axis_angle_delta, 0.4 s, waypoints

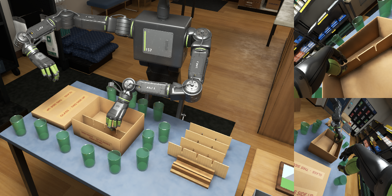R 468 -431 275, 5 21 -98, 19 96 21, 20, tips 15 29 125, 24 64 126, 6 64 125, -10 40 66, -22 39 60. L 503 -96 92, 8 -4 -100, -97 22 -8, 5, tips 15 -37 124, 24 -57 125, 6 -57 125, -10 -40 66, -22 -39 60. Base. Camera 1361 344 981, -77 -24 -60, -32 95 3

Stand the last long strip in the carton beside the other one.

right position: 0.0 0.0 0.0; thumb: 0.0 0.2 0.0; index: 0.0 -0.2 0.0; middle: 0.0 0.0 0.0; ring: 0.0 0.1 0.0; little: 0.0 0.0 0.0
left position: 0.2 0.2 2.0; gripper: 0.6; thumb: 0.0 0.0 0.0; index: 0.0 0.0 0.0; middle: 0.0 0.0 0.0; ring: 0.0 0.0 0.0; little: 0.0 0.0 0.0
base: 0.0 0.0 0.0
